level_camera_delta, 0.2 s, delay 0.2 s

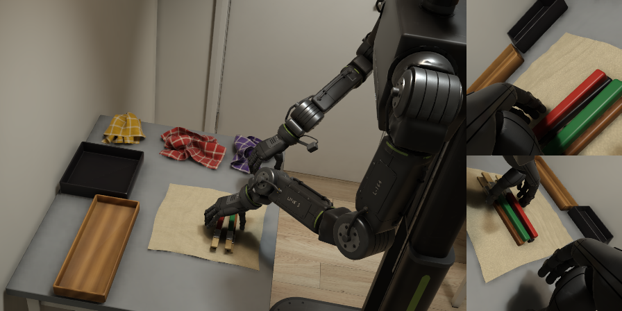R 201 1044 1220, 0 100 0, -96 0 -29, 40, tips 12 13 104, 18 66 106, 3 66 105, -11 66 102, -24 68 92. L 97 1087 1057, 0 100 -1, 98 0 -18, 72, tips 12 3 105, 17 -81 106, 4 -82 105, -11 -82 102, -23 -80 90. Base. Camera 1111, 7 63 77, 99 -11 0

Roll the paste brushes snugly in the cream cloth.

R500500500500500500501t500500500i500500500m500500500l500500500 L500506500500500500499t500500500i500501500m500499500r500500500l499498499 B500500500
